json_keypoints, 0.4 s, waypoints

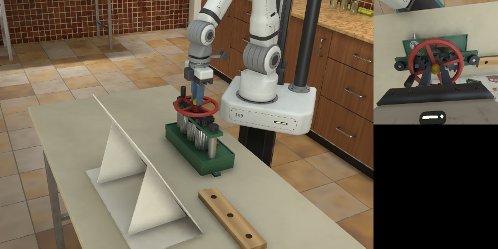R 371 -154 204, 0 0 -100, 70 71 0, 23. Base. Camera 1589 195 776, -84 -26 -47, -32 95 4
{"arm": {"points": [370.9, -153.4, 324.5, 355.3, -169.1, 204.6, 385.7, -138.4, 204.4]}, "base": [0.0, 0.0, 0.000]}

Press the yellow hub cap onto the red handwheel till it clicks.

{"arm": {"points": [371.2, -153.6, 321.1, 363.5, -161.0, 201.2, 377.6, -146.8, 201.1]}, "base": [0.2, 0.0, 0.000]}
